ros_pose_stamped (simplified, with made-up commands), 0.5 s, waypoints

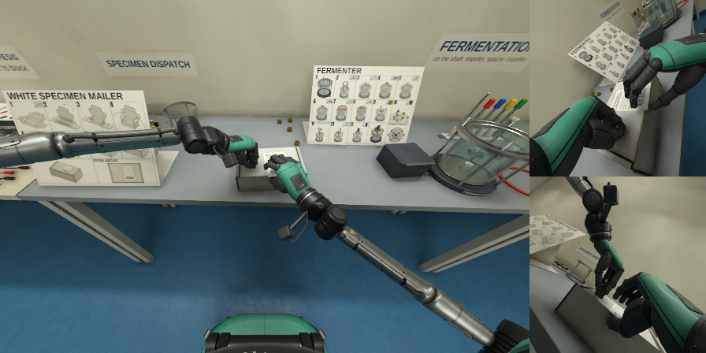R 508 -19 906, 69 43 -58, 50 30 81, 31, tips 15 24 124, 21 70 125, 4 70 125, -12 71 122, -28 72 109. L 549 45 904, 13 -14 -98, -68 71 -19, 0, tips 15 -46 122, 22 -54 126, 4 -49 124, -13 -51 122, -27 -53 109. Base. Head 0 40. Camera 138 0 1295, 68 0 -73, 0 -100 0
right_pose: {position: {x: 0.5079, y: -0.0186, z: 0.9065}, orientation: {x: 0.434, y: 0.777, z: 0.400, w: 0.220}}
right_gripper: {position: 0.0314}
right_thumb: {thumb_x: 0.0147, thumb_y: 0.0236, thumb_z: 0.1244}
right_index: {index_x: 0.0210, index_y: 0.0700, index_z: 0.1255}
right_middle: {middle_x: 0.0039, middle_y: 0.0701, middle_z: 0.1249}
right_ring: {ring_x: -0.0124, ring_y: 0.0706, ring_z: 0.1217}
right_little: {little_x: -0.0276, little_y: 0.0725, little_z: 0.1095}
left_pose: {position: {x: 0.5489, y: 0.0453, z: 0.9041}, orientation: {x: -0.370, y: 0.924, z: -0.089, w: 0.035}}
left_gripper: {position: 0.0000}
left_thumb: {thumb_x: 0.0149, thumb_y: -0.0464, thumb_z: 0.1225}
left_index: {index_x: 0.0217, index_y: -0.0538, index_z: 0.1257}
left_middle: {middle_x: 0.0042, middle_y: -0.0494, middle_z: 0.1244}
left_ring: {ring_x: -0.0125, ring_y: -0.0512, ring_z: 0.1217}
left_little: {little_x: -0.0273, little_y: -0.0528, little_z: 0.1092}
base: {forward: 0.0000, left: 0.0000, turn_left: 0.000}
head: {pan: 0.000, tilt: 0.698}

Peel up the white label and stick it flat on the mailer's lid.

right_pose: {position: {x: 0.5168, y: -0.0185, z: 0.9118}, orientation: {x: 0.434, y: 0.777, z: 0.400, w: 0.219}}
right_gripper: {position: 0.0315}
right_thumb: {thumb_x: 0.0148, thumb_y: 0.0235, thumb_z: 0.1244}
right_index: {index_x: 0.0209, index_y: 0.0695, index_z: 0.1255}
right_little: {little_x: -0.0276, little_y: 0.0726, little_z: 0.1095}
left_pose: {position: {x: 0.5482, y: 0.0454, z: 0.8998}, orientation: {x: -0.370, y: 0.924, z: -0.087, w: 0.033}}
left_thumb: {thumb_x: 0.0161, thumb_y: -0.0552, thumb_z: 0.1191}
left_index: {index_x: 0.0206, index_y: -0.0454, index_z: 0.1226}
left_middle: {middle_x: 0.0045, middle_y: -0.0464, middle_z: 0.1231}
left_little: {little_x: -0.0274, little_y: -0.0535, little_z: 0.1092}
